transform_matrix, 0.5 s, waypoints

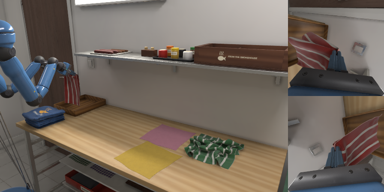R 656 -72 336, 84 7 -54, -54 10 -83, 3. L 666 71 335, 84 -7 -54, 54 -2 84, 3. Base. Camera -593 -1555 724, 80 52 -30, 54 -84 -2
right matrix: 0.010 -0.544 0.839 0.656 -0.993 0.096 0.074 -0.072 -0.121 -0.833 -0.539 0.336; gripper: 0.003
left matrix: 0.068 0.538 0.840 0.666 0.997 -0.020 -0.068 0.071 -0.020 0.843 -0.538 0.335; gripper: 0.003
base: 0.000 0.000 0.000

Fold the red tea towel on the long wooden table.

right matrix: 0.036 -0.501 0.865 0.699 -0.995 0.067 0.080 -0.066 -0.098 -0.863 -0.496 0.336; gripper: 0.002
left matrix: 0.082 0.494 0.865 0.707 0.997 -0.046 -0.067 0.077 0.007 0.868 -0.497 0.334; gripper: 0.000
